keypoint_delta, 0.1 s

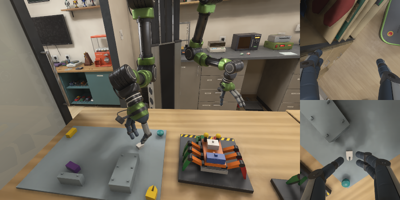R -76 401 431, -9 100 -4, -73 -4 68, 29, tips 0 -24 146, 12 22 147, -12 22 147. L 473 514 803, 19 91 -38, -40 42 81, 126, tips 0 75 145, 12 -74 147, -12 -74 147. Base. Camera 1312, -4 48 87, 100 8 0

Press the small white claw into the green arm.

R500500500497500503504501496t500500500i500500500m500500500 L500500500 B500500500
